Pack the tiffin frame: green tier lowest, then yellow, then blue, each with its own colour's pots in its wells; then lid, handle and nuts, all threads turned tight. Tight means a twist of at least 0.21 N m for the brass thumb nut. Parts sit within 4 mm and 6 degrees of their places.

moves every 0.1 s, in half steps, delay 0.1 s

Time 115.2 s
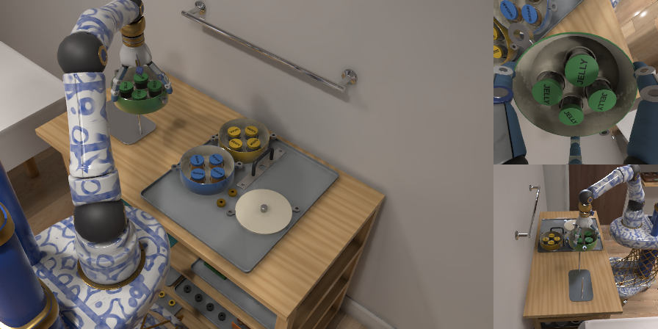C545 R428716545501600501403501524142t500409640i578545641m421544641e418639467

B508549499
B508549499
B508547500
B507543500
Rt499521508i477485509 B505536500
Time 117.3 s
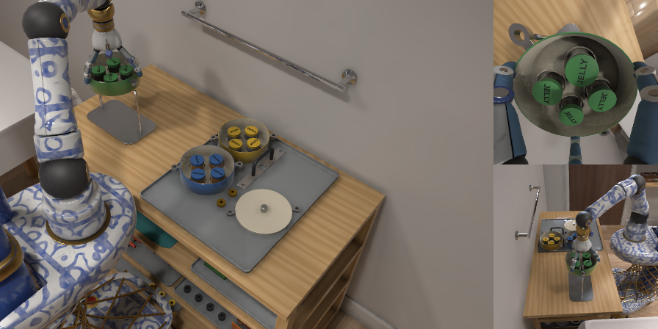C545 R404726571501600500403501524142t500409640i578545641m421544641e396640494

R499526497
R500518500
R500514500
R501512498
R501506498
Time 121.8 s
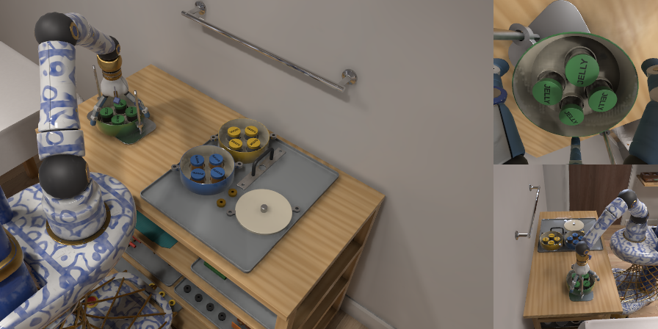C545 R404766571500600500403500524142t500398633i588550634m412551634e395652507

R498436499
R500404500
R514386496500506500500
R531382492499514502500
R565404484499522502500
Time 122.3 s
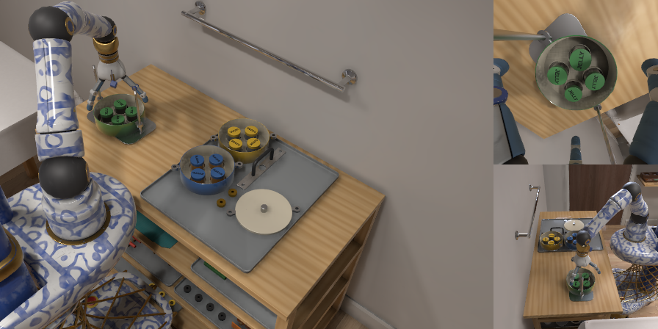C545 R406744571501600501404501527142t500398633i588551634m412551634e397642497

R596434476497528501500e528478476
R617460471497532501500e532488487
R625474469499534502500e538494493
R628482468500534500500
R630482469498534499500
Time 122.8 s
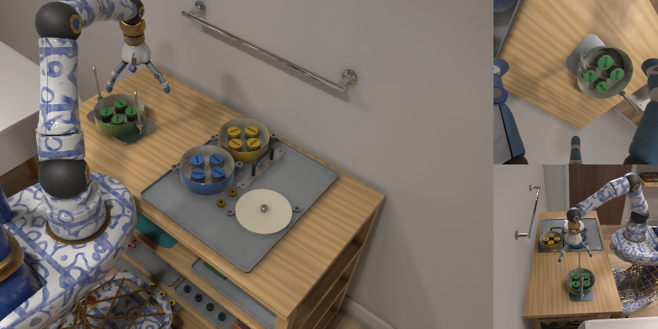C545 R433729564500600501415499553142t500398633i588551634m412551634e406639493

R628482468500534500500
R628482468500534500500
R629482466500532500500
R628482468500532500500
R628482468500534500500e556528518
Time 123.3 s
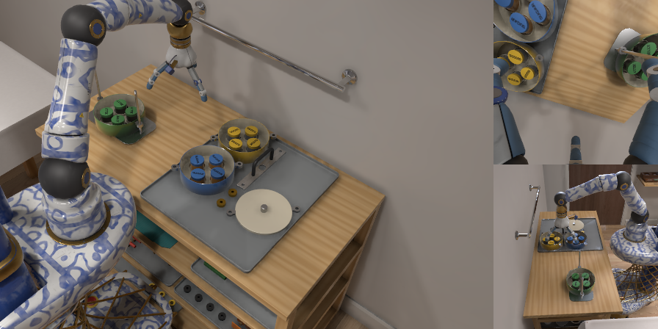C545 R468725556499600501435499576142t500398633i588551634m412551634e421642495

R628482468500534500500
R627486470501532498500
R625494469501532498500
R607522473500532500500
R584558479500530500500
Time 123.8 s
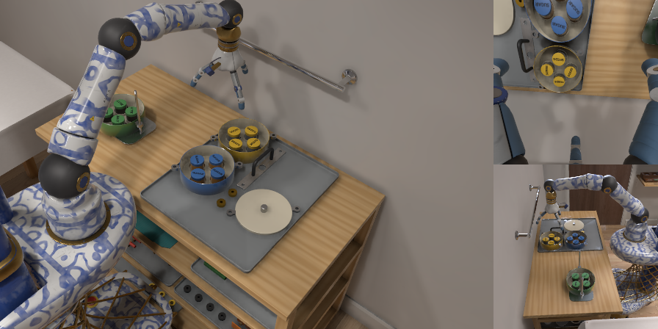C545 R502722548499600500462499592142t500398633i588551634m412551634e440654498

R549594488501526498500
R518616496501524498500
R502622501501516498500e500536525
R497618501e500538525
R497592501
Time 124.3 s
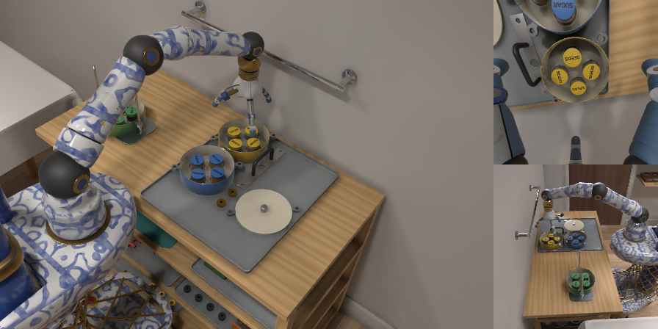C545 R511749546498600500481499598142t500398633i588551634m412551634e446666503

R497560501
R498530499
hold
hold
hold
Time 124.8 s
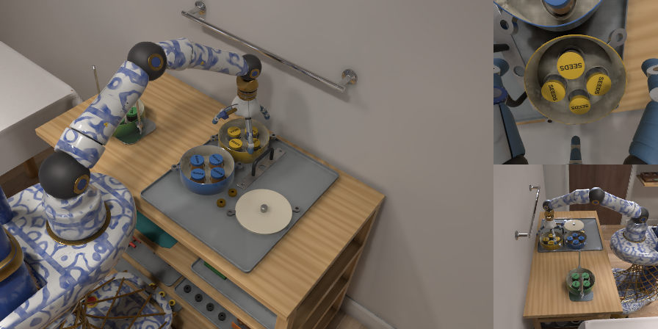C545 R510760546499600501481499598142t500398633i588551634m412551634e447669505

hold
R500506500
R500514500
R500524500
R500530500
R500526500
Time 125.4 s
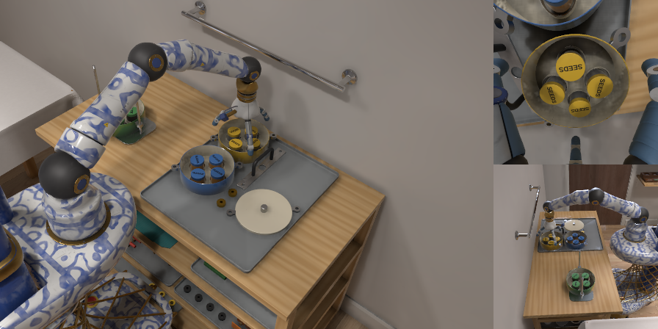C545 R510764546499600501481499598142t500398633i588551634m412551634e448671505

R500516500
R500508500
hold
hold
hold
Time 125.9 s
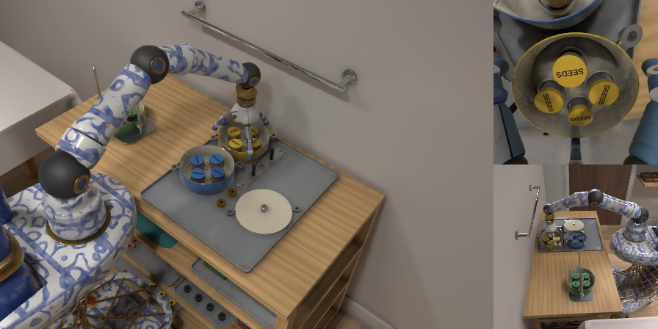C545 R510767546499600501481499598142t500398633i588551634m412551634e448672506

Rt500506505i495497504m505497504
Rt500512509i490495508m510494508
Rt500513509i490494508m510494508
Rt500513508i490494508m510494508
Rt500502500i496497502m504498502
Rt500508503i486492506m514492506
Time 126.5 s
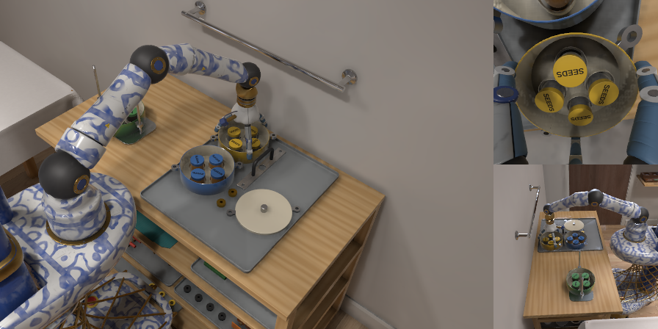C545 R510767546499600501481499598142t500408641i581547640m419547640e448672506

Rt500516505i475485509m525486509
Rt500519507i472484510m528484510
R500494500
R500480500
R500454500
R500422500m526486509
R500392500
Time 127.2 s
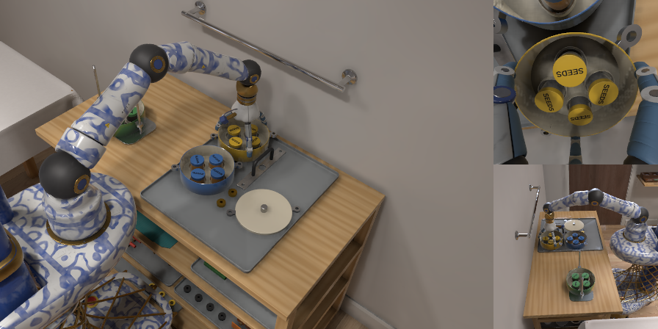C545 R511761546499600501481499598142t500410641i579546641m421545640e447668504

R500372500e484458483
R495366502500504500500
R484370505500510500500
R461388509499516502500
R430418517499520502500
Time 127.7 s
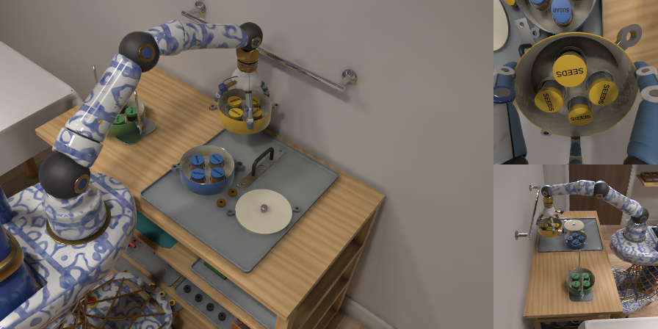C545 R508729547500600501486499599142t500410641i579545641m421545640e441656499

R401448525497522501500
R385472530498524499500e414456500
R378486530500526500500e411460498
R372490532499526502500
R368488532499524502500
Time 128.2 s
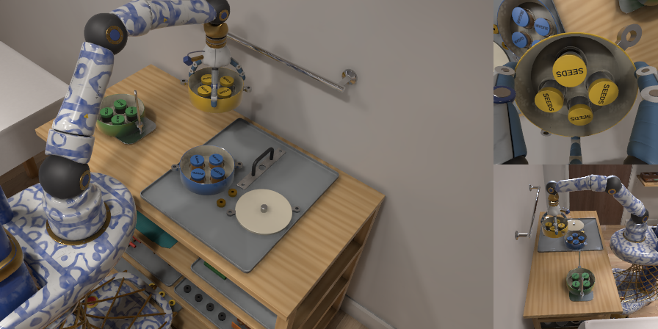C545 R480720554500600501508499600142t500410641i579545641m421545640e419645498

R368488532499524502500
R370488533499526502500
R370488533499526502500
R370488533499524502500e435494490
R370488531499524502500
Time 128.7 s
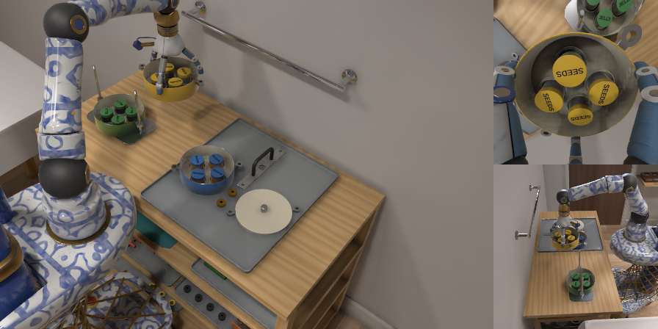C545 R445718562500600500532500595142t500410641i579545641m421545640e401640494

R372488532499526502500
R373488530499526502500
R386492528499522502500
R406494523502518501500
R435502516502512501500
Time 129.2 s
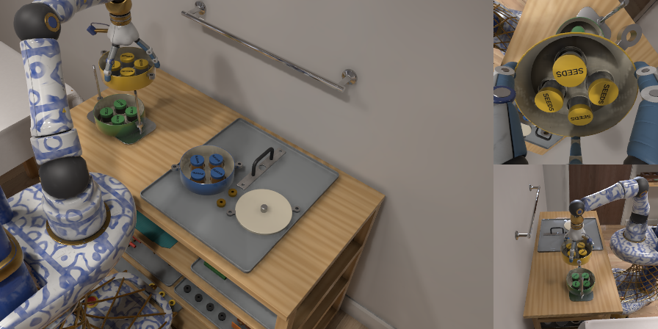C545 R412716570500600499553501585142t500410641i579545641m421545640e388641493

R464512508499506502500
R486514504499502502500
hold
hold
Rt500519506i473486509
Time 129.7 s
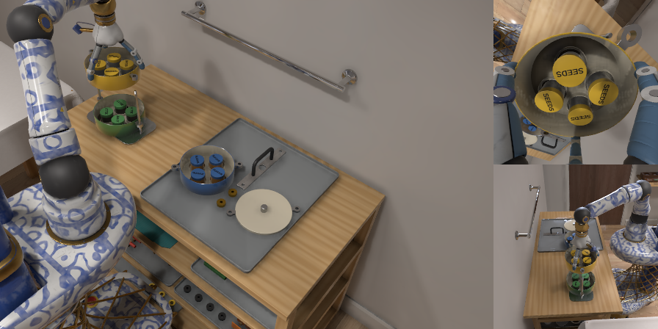C545 R405719572500600499557501582142t500410641i579545641m421545640e386642494

hold
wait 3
R498508499e490504502
R495522497
R494536499
R496542498
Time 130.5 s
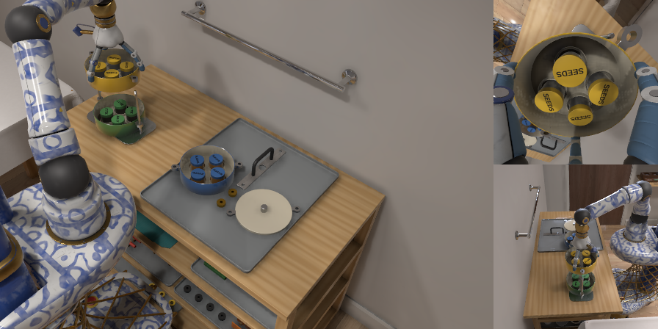C545 R405722571500600499556501583142t500410641i579546641m421545640e384643495

R498538499
R498530499
R501522498
R501516498
R500512500
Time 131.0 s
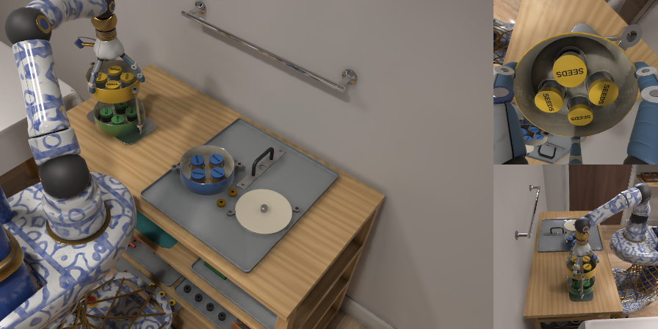C545 R405732571500600499556501583142t500410641i579546641m421545640e384645497

R498510499
R501506498
hold
hold
hold
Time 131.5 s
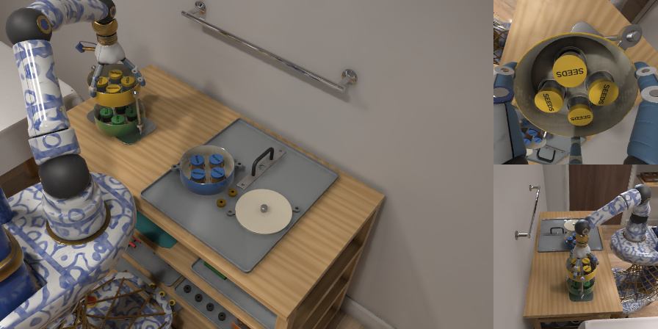C545 R405735571500600499556501583142t500410641i579546641m421545640e384646497

R500508500
R500526500
R500550500
R501564498
R501562498
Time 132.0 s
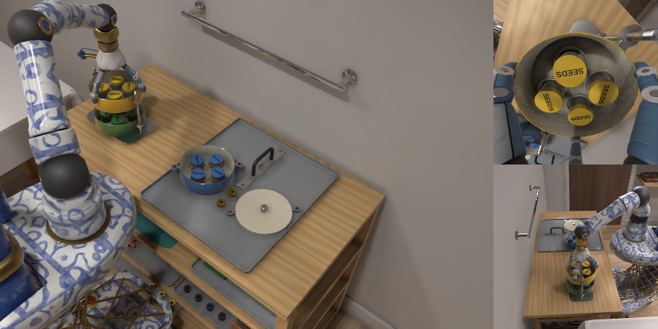C545 R404745571499600499556501583142t500410641i579546641m421545640e383649501

R500548500e490520515
R498530499
R498516499
R501504498
hold
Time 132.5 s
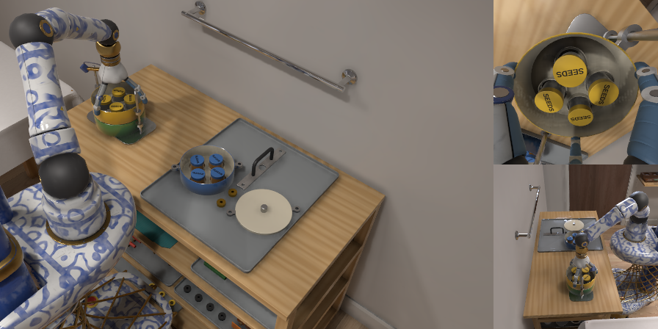C545 R404753571500600500556500583142t500411641i579546640m421546640e382652503

hold
hold
R500496500500500500500
hold
hold
hold
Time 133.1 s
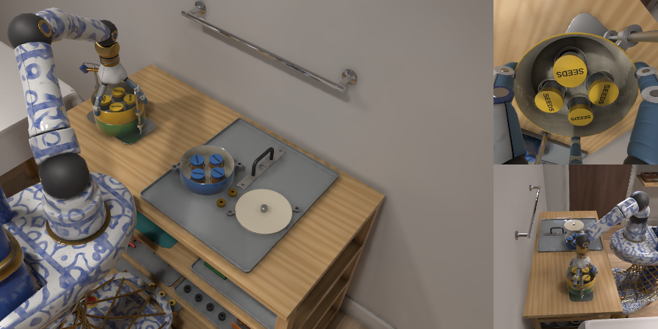C545 R404753571501600500556499583142t500411641i579546640m421546640e381652503

R501500498t500511505i485492507m515492507
Rt500502501i497499502m503499502
Rt500499500i501500500m499500500
Rt500499499i501500499m499500499
Rt500498499i501500499m499500499
Rt500498498i501501498m498501498
Rt500491493i506504495m493504495
Ri508504494m493504495
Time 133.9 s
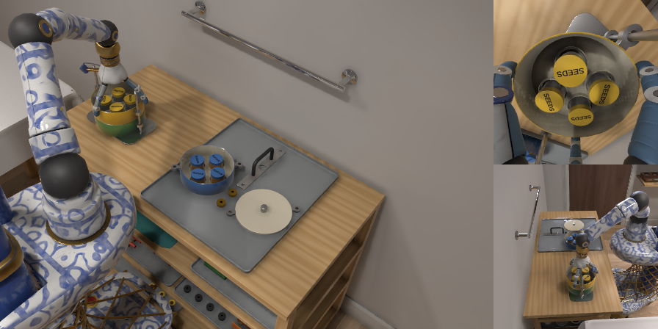C545 R404753571500600500556500583142t500407639i582548638m418547638e381652503

Ri505503497m496503497
Ri502501499
R500494500t500499500
R502478501499500502500
R506454497
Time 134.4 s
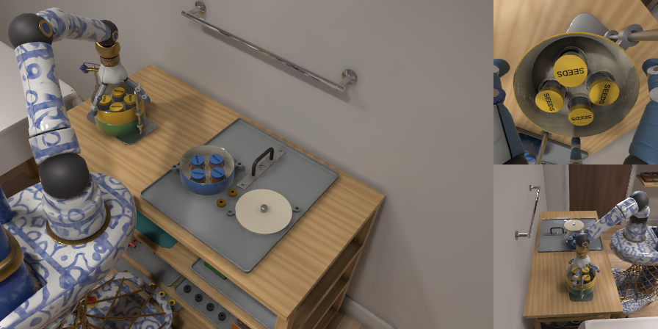C545 R404752571500600500556500583142t500399633i588551634m413551634e382651502

R518424487500496500500
R536410471500490500500m499500499
R564424448500482500500
R589448430498476499500e540452451
R601466420498474499500e542458454
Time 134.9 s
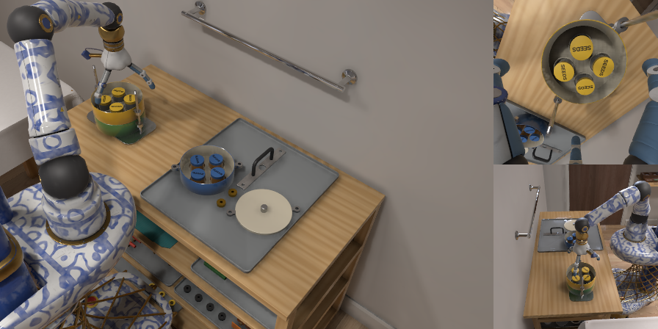C545 R415734563500600501548500588142t500399633i588551634m412551634e389639491

R604476419498474499500
R605480417498474499500
R606480416498472499500
R606480416498472499500
R607480417498474499500
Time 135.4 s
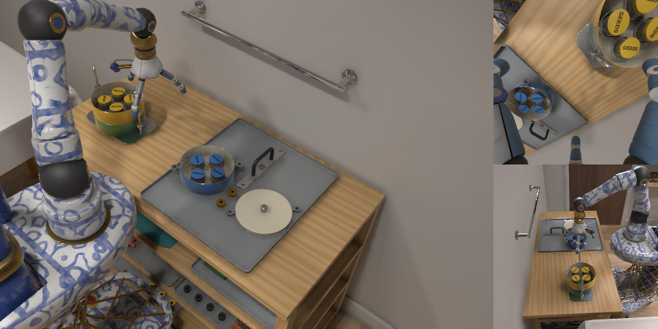C545 R443727542499600501524499597142t500399633i588551634m412551634e403630479

R607480417499474497500e536490474
R606482416499474497500
R605482417498474499500
R600496422498474499500
R585528434499476497500
